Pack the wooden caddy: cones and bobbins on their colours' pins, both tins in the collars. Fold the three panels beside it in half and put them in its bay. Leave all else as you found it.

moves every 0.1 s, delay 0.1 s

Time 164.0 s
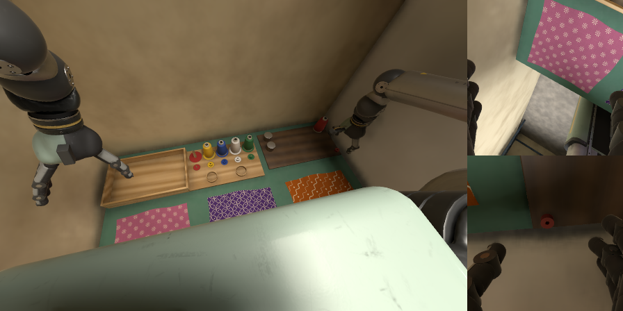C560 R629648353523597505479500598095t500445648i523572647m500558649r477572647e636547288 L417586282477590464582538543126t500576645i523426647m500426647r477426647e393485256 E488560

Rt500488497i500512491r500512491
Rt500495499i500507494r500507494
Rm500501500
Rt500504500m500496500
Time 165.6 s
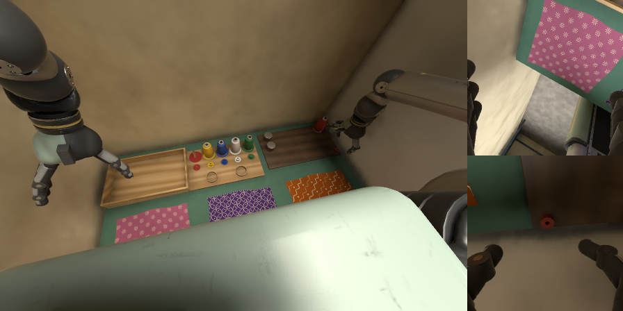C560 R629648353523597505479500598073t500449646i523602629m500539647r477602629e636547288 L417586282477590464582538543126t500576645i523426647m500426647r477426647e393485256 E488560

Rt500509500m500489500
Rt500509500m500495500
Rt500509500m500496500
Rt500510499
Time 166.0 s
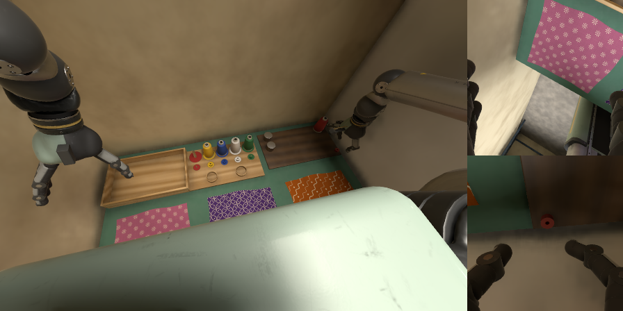C560 R629648353523597505479500598051t500458646i523602629m500527647r477602629e636547288 L417586282477590464582538543126t500576645i523426647m500426647r477426647e393485256 E488560

Rt500511499m500498500
Rt500505500
Rt500504499i500499501m500492498r500499501
Rt500501500i500501500m500499500r500501500
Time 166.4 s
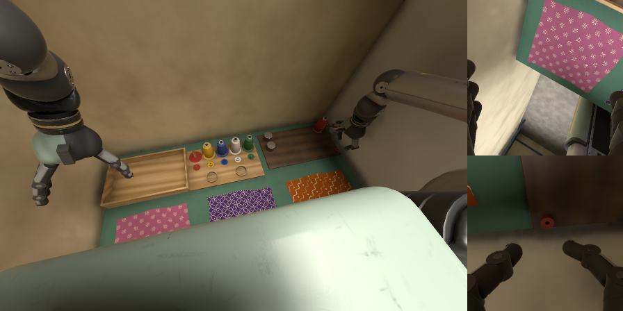C560 R629648353523597505479500598039t500468645i523602629m500525647r477602629e636547288 L417586282477590464582538543126t500576645i523426647m500426647r477426647e393485256 E488560

Rt500504500m500501500
Rt500504499i500499501m500497499r500500501
Rt500510498i500495505m500487496r500495504
R500501500t500502500i500499500m500502500r500499500
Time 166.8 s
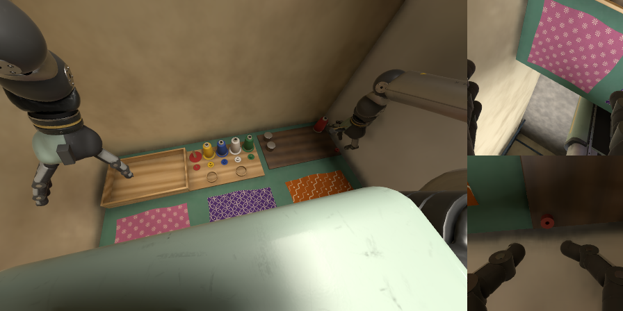C560 R629648353523597505479500598034t500471645i523603629m500522646r477603629e636548288 L417586282477590464582538543126t500576645i523426647m500426647r477426647e393485256 E488560

R500502500i500501499m500506502r500502498
R500502499t500498501
R501503499m500504501
R501503499
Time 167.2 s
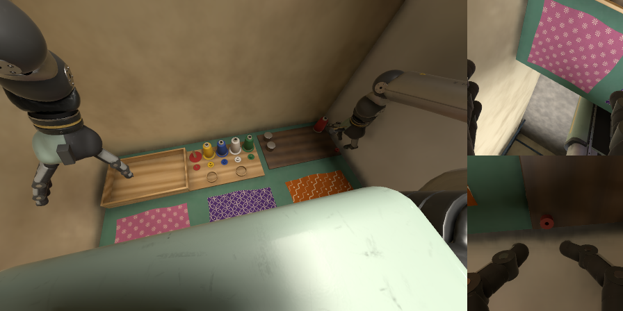C560 R629649353523597505479500598031t500474644i523602629m500523647r477599632e636548289 L417586282477590464582538543126t500576645i523426647m500426647r477426647e393485256 E488560

R501504500r500504496
R502504500
R502505500
R501505500r500502498
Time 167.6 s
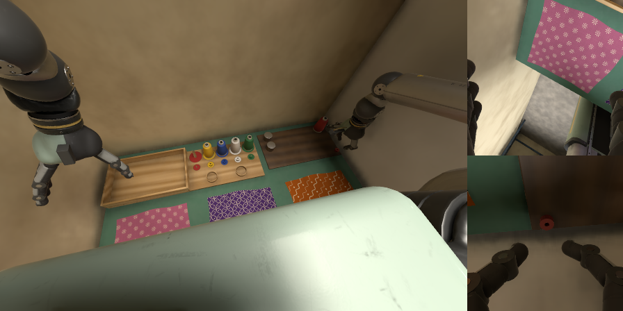C560 R630650353523597505479500598033t500474645i523602629m500524647r477600631e636548289 L417586282477590464582538543126t500576645i523426647m500426647r477426647e393485256 E488560

R501505500e501504500
R502505500e500504500
R502505500e500502501
R502505500e500501501
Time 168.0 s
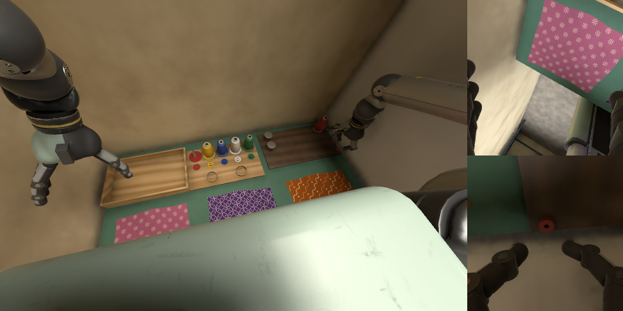C560 R631652354523597505480500598033t500474645i523602629m500524647r477600632e636548289 L417585282477590464582538543126t500576645i523426647m500426647r477426647e393485256 E488560

R502506500500499499500e499501501
R501505500
R501505500
R502506500
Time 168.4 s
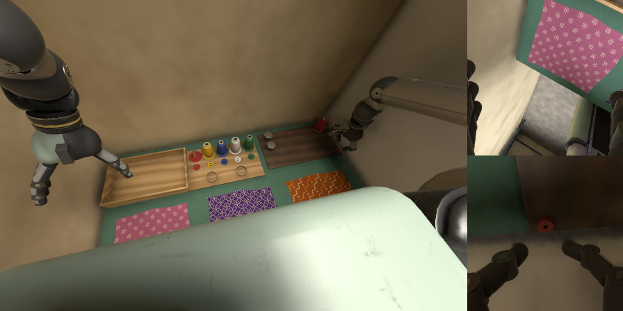C560 R632654354524597505479500598033t500474645i523602629m500524647r477599632e635549290 L417585282477590464582538543126t500576645i523426647m500426647r477426647e393485256 E488560

R502506499
R501506499
R501506499
R501505500
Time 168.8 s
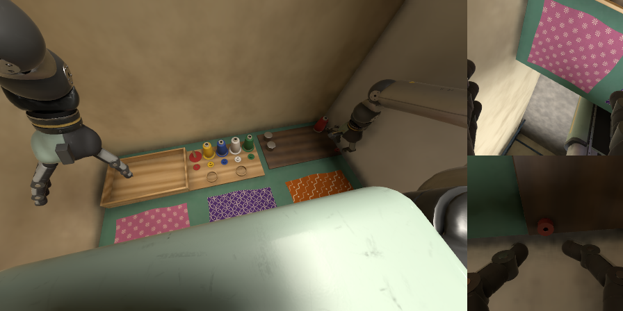C560 R632657354524597505479500598033t500474645i523602629m500524647r477599632e635550291 L417585282477590464582538543126t500576645i523426647m500426647r477426647e393485256 E488560

R501505500e500504499
R501505499
R502505499
R501504500
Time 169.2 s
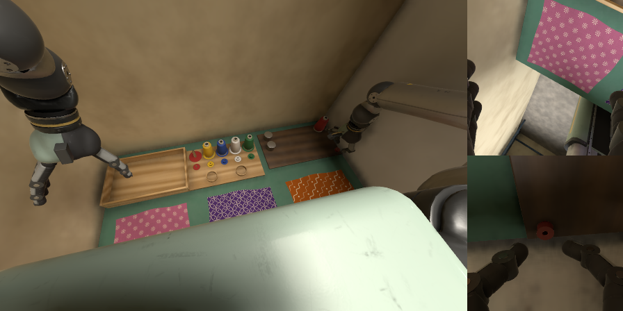C560 R633658354524597505479500598033t500474645i523602629m500524647r477599632e635551291 L417585282477590464582538543126t500576645i523426647m500426647r477426647e393484255 E488560

R500505499
R500504499
R500503499
R500503499
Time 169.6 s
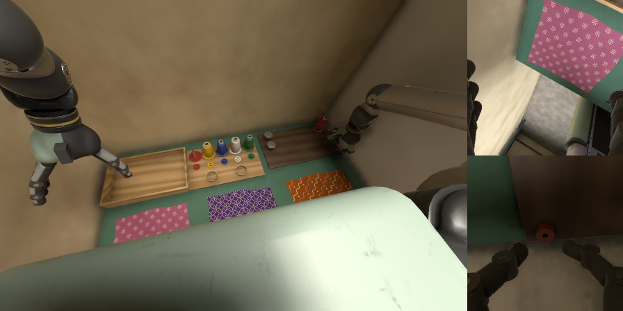C560 R634660355524597505479500598033t500474645i523602629m500524647r477599632e634551292 L417585282477590464582538543126t500576645i523426647m500426647r477426647e393484256 E488560

hold
R500501500
R500501500
hold
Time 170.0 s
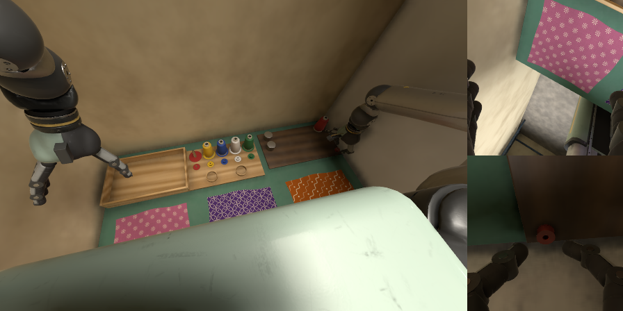C560 R634661355524597505479500598033t500474645i523602629m500524647r477599632e634551292 L417585282477590464582538543126t500576645i523426647m500426647r477426647e393484256 E488560

hold
R500501499501500500500
R500502499
R499505498502500501500
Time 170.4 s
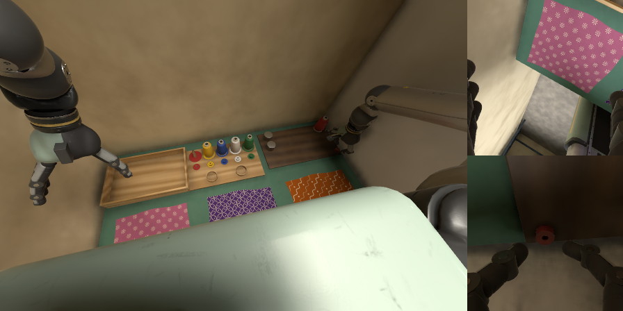C560 R634661355524597505479500598033t500474645i523602629m500524647r477599632e634551292 L417585282477590464582538543126t500576645i523426647m500426647r477426647e393484256 E488560

R499507499502500501500
R500507499
R500507499
R500506499
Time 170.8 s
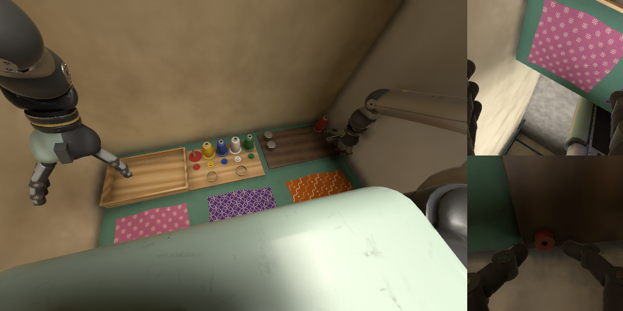C560 R634664355523597507479498598033t500474645i523602629m500524647r477599632e634552292 L417585282477590464582538543126t500576645i523426647m500426647r477426647e393484256 E488560

R499504499501500500500
hold
hold
R500500499
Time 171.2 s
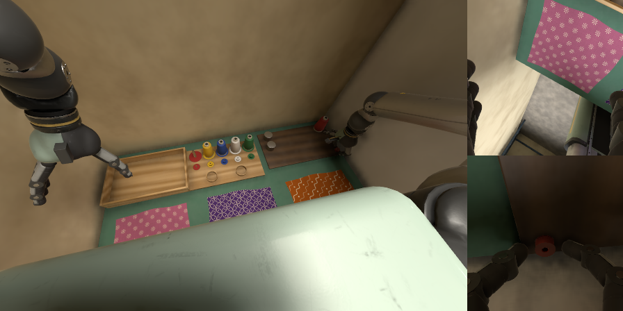C560 R634666355523597508479497598033t500474645i523602629m500524647r477599632e634552292 L417585282477590464582538543126t500576645i523426647m500426647r477426647e393484256 E488560

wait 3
R500501499
R500502499
Rt500501500m500498500
Rt500505500m500495500
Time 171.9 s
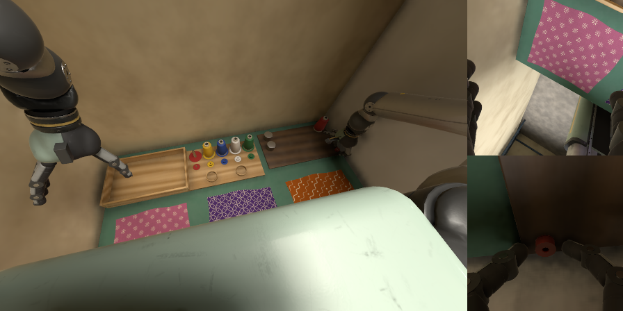C560 R634666355523597508479497598033t500474645i523602629m500524647r477599632e634553292 L417585282477590464582538543126t500576645i523426647m500426647r477426647e393484256 E488560

Rt500508500m500491500
Rt500510500m500495500
Rt500502500m500495500
Rm500498499
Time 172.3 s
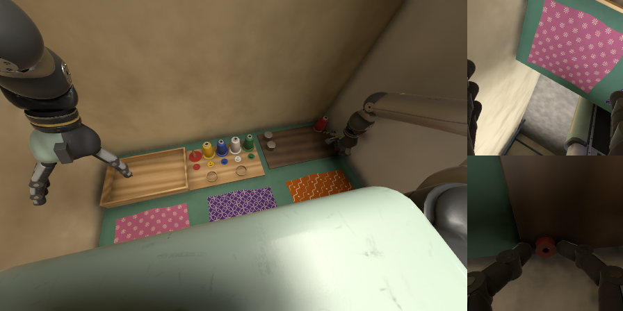C560 R634666355523597508479497598022t500478645i523602629m500518647r477599632e634553292 L417585282477590464582538543126t500576645i523426647m500426647r477426647e393484256 E488560

Rt500504498i500498502m500494498r500502498
R500501500t500508497i500494505m500490496r500499501
Ri500494505r500495504
Rt500509497i500494505m500492497r500494505
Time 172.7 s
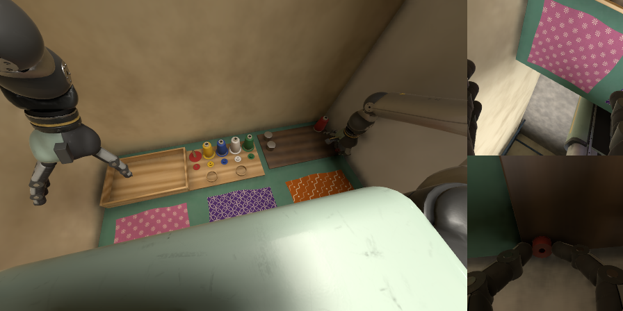C560 R634666355523597508479497598017t500479645i523601631m500513645r477598633e634553292 L417585282477590464582538543126t500576645i523426647m500426647r477426647e393484256 E488560

Ri500494505r500494505
R499501499i500493505r500494504
R500502499t500507498i500493505
R500502499m500492497
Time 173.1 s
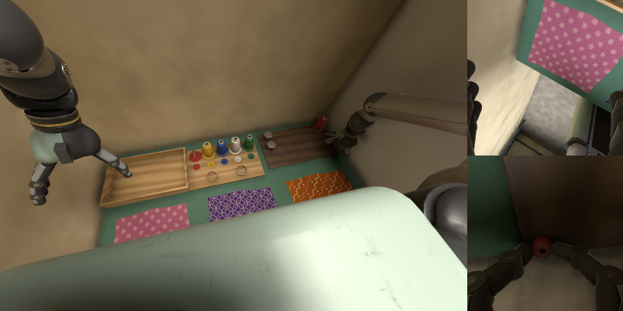C560 R634666355523597508479497598015t500480644i523593637m500513645r477591639e634553292 L417585282477590464582538543126t500576645i523426647m500426647r477426647e393484256 E488560

R500502499i500495503
hold
hold
Ri500497502
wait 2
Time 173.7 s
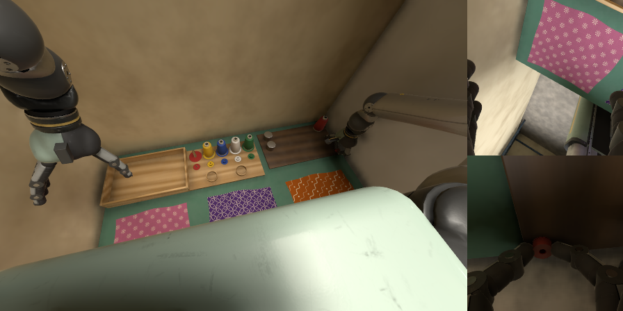C560 R634666355523597508479497598015t500480644i523586642m500513645r477585643e634553292 L417585282477590464582538543126t500576645i523426647m500426647r477426647e393484256 E488560

R500501499
Ri500501499
hold
hold
R500499499i500498501
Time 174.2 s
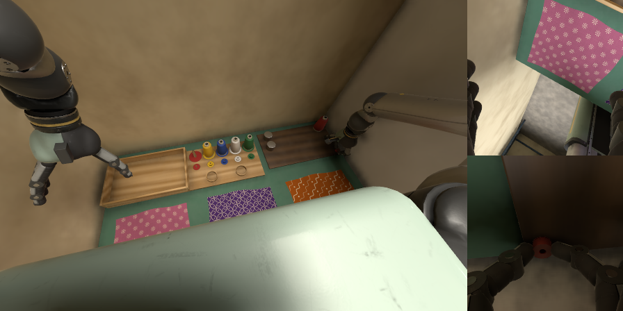C560 R634666355523597508479497598015t500480644i523584642m500513645r477585643e634553292 L417585282477590464582538543126t500576645i523426647m500426647r477426647e393484256 E488560

R499497499
R499494499
R498491499
R495488498500499500500
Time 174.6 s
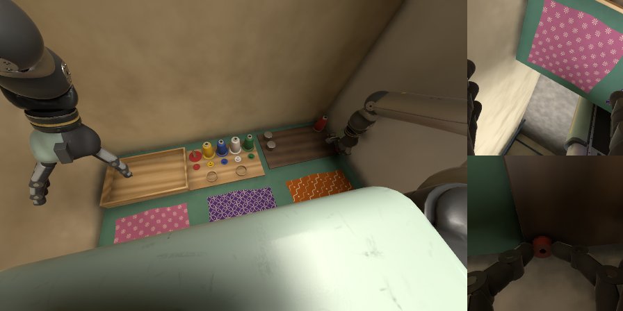C560 R634664355523597508479497598015t500480645i523583643m500513645r477585643e635552291 L417585282477590464582538543126t500576645i523426647m500426647r477426647e393484255 E488560

R491487498500498500500i500498501
R485491497500496500500
R479496497500493500500
R474499497500491500500
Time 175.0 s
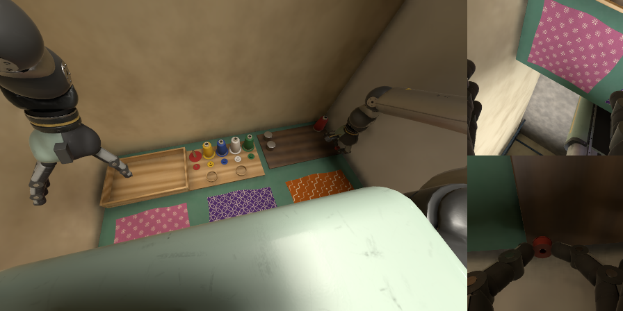C560 R629660354522597509474497597015t500480645i523581644m500513645r477585643e636551290 L417585282477590464582538543126t500576645i523426647m500426647r477426647e393484256 E488560

R472500497500490500500
R476500497500488500500
R481500496500486500500
R487501497500485500500
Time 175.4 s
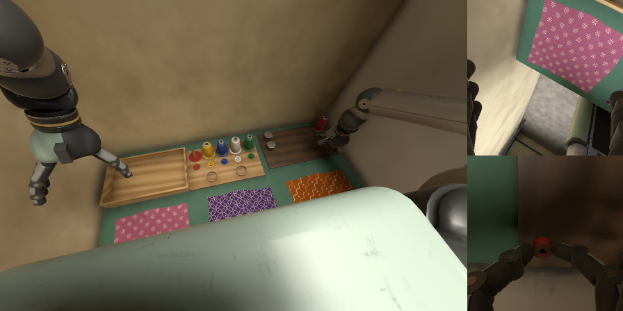C560 R618660353521597513458497591015t500480645i523581644m500513645r477585643e635551290 L417585282477590464582538543126t500576645i523426647m500426647r477426647e393484256 E488560

R491501498500484500500
R492500498500483500500
R491500498500483500500
R491501498500484500500
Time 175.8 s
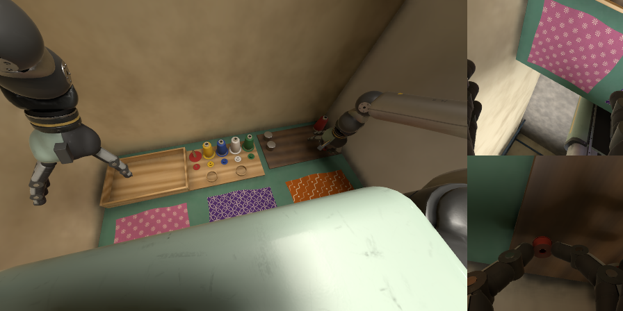C560 R614660353517597517437497577015t500480645i523581644m500513645r477585643e636552288 L417585282477590464582538543126t500576645i523426647m500426647r477426647e393484256 E488560

R491501498500484500500
R490500498500483500500
R490500498501483500500
R490500498501483500500
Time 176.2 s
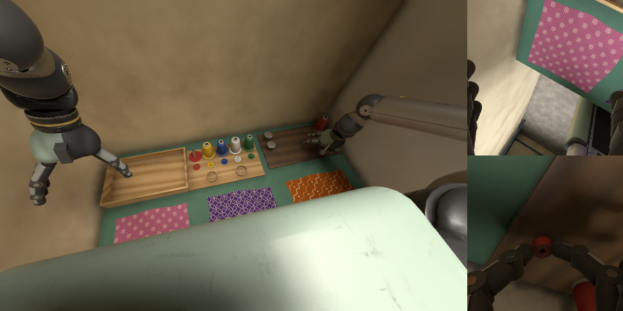C560 R609660352512597521419497559015t500480645i523581644m500513645r477585643e637552286 L417585282477590464582538543126t500576645i523426647m500426647r477426647e393484256 E488560

R490501498500483500500
R490501499500483500500
R490501499500484500500
R490500498500483500500
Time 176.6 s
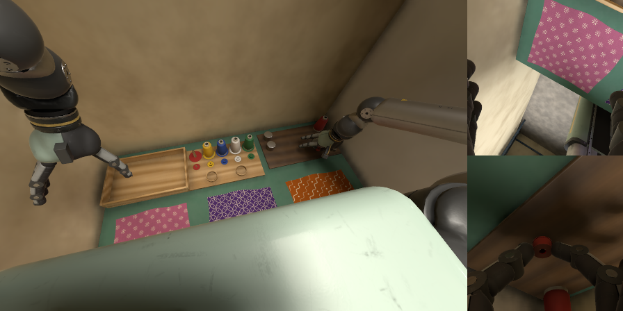C560 R605660352506597523407497536015t500480645i523581644m500513645r477585643e638552284 L417585282477590464582538543126t500576645i523426647m500426647r477426647e393484256 E488560

R490500497500483500500
R491501498500484500500
R491501499500484500500
R490501499500483500500
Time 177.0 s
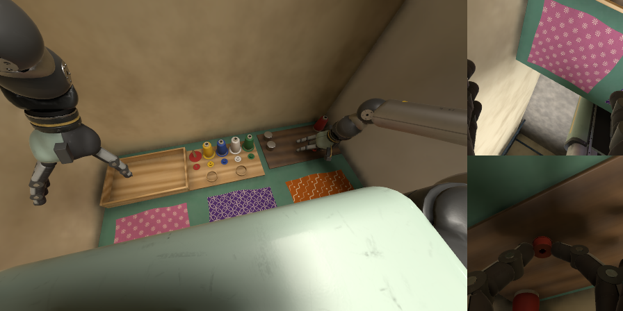C560 R601660352500597524401497512015t500480645i523581644m500513645r477585643e639552283 L417585282477590464582538543126t500576645i523426647m500426647r477426647e393484256 E488560

R490501498501483500500
R493501499501485500500
R495501499500486500500
R495503499500489500500
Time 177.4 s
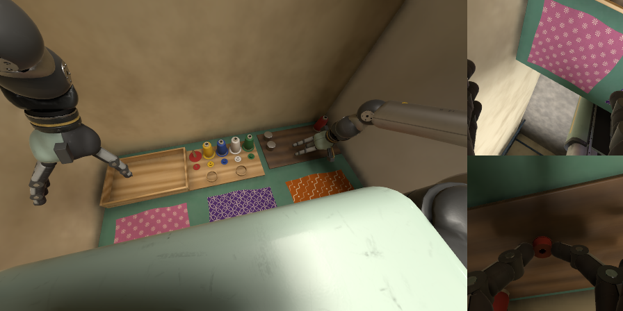C560 R597660352494597524401497488015t500480645i523581644m500513645r477585643e639553283 L417585282477590464582538543126t500576645i523426647m500426647r477426647e393484256 E488560

R495505499500493500500
R496508498
R497509499
R499507499
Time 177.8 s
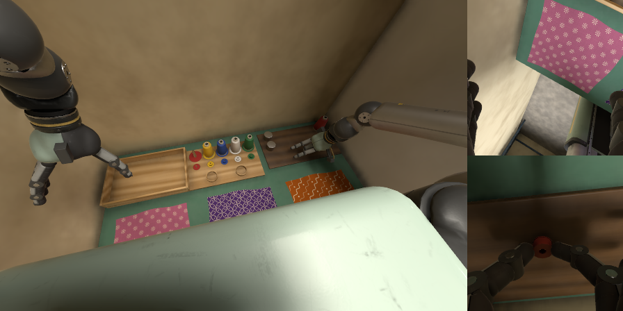C560 R595663351492597523402497479015t500480645i523581644m500513645r477585643e638553284 L417585282477590464582538543126t500576645i523426647m500426647r477426647e393484256 E488560

R499505499
hold
hold
hold
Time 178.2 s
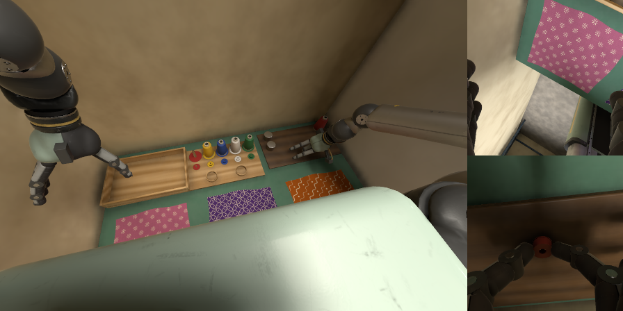C560 R595665351492597523402497479015t500480645i523581644m500513645r477585643e638553285 L417585282477590464582538543126t500576645i523426647m500426647r477426647e393484256 E488560

R500501499
R500502499
R500502499
R500502499
R500502499
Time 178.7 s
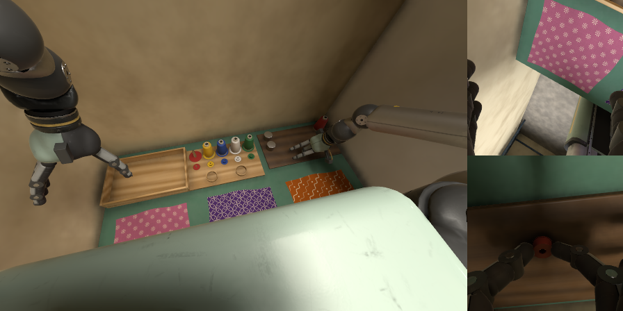C560 R595665351492597523402497479015t500480645i523581644m500513645r477585643e638554285 L417585282477590464582538543126t500576645i523426647m500426647r477426647e393484256 E488560

R500502499
R500502499
hold
R499502499
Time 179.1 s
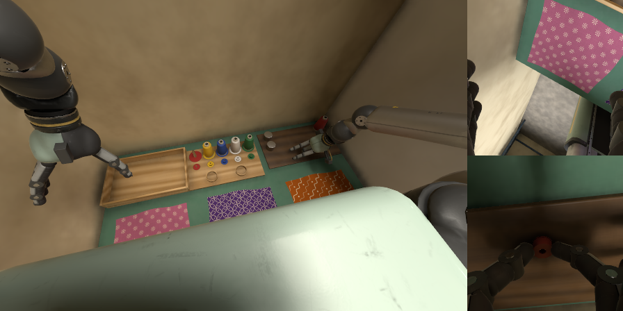C560 R595666351492597523402497479015t500480645i523581644m500513645r477585643e638554285 L417585282477590464582538543126t500576645i523426647m500426647r477426647e393484256 E488560

hold
R500500499
hold
Ri500499500m500491496
hold
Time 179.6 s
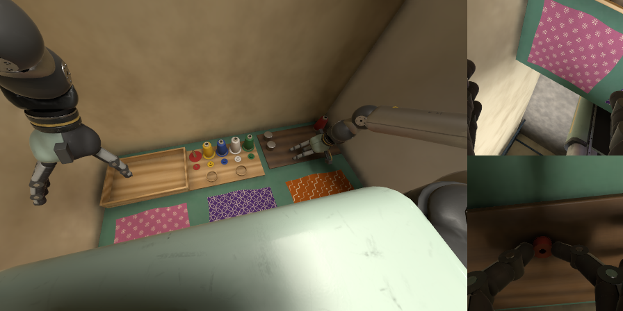C560 R595666351492597523402497479015t500480645i523581644m500513645r477585643e638554285 L417585282477590464582538543126t500576645i523426647m500426647r477426647e393484256 E488560

hold
Ri500498501
Rt500505499m500493498r500503498
Rt500502499i500499500m500498499r500501499
Rt500499500i500501499m500501500r500501500
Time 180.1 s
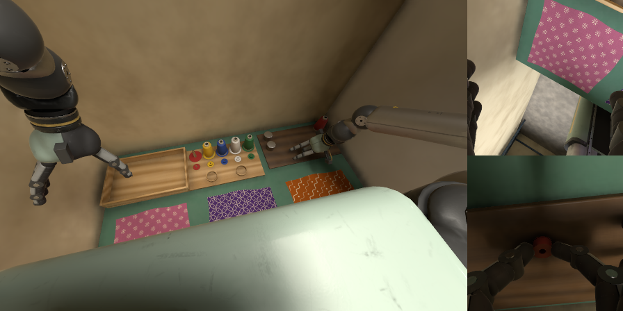C560 R595666351492597523402497479015t500480645i523579645m500513645r477585643e638554285 L417585282477590464582538543126t500576645i523426647m500426647r477426647e393484256 E488560

hold
Rt500499500r500502499
Rt500499500i500501500m500501500
Rt500496500i500503499m500504500r500502499
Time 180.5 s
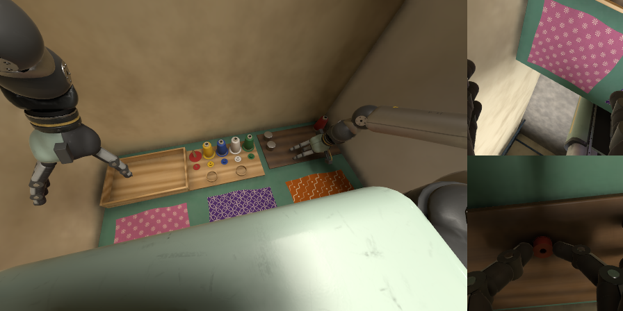C560 R595666351492597523402497479018t500479645i523579644m500515645r477585643e638554285 L417585282477590464582538543126t500576645i523426647m500426647r477426647e393484256 E488560

Rt500493500i500509495m500509500r500507495
Rt500493500i500514492m500508501r500511493
Rt500494500i500513491m500506501r500508495
Rt500496500i500512491m500503501r500512491
